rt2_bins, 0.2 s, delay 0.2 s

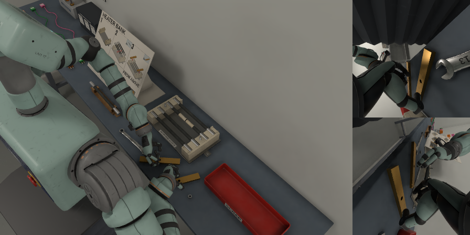R 281 -188 28, 55 -33 -77, 51 86 0, 28, tips 13 11 90, 13 68 91, 5 37 62. L 295 -71 28, 38 -51 -77, 80 60 0, 31, tips 13 -9 91, 13 -68 92, 5 -36 62. Base. Camera -108 -540 1011, 46 44 -77, 68 -74 -1

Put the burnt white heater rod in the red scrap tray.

0 128 128 138 128 128 128 166 128 128 128 128 128 128 128 128 128 128 128 138 128 128 128 165 128 128 128 128 128 128 128 128 128 128 128 128
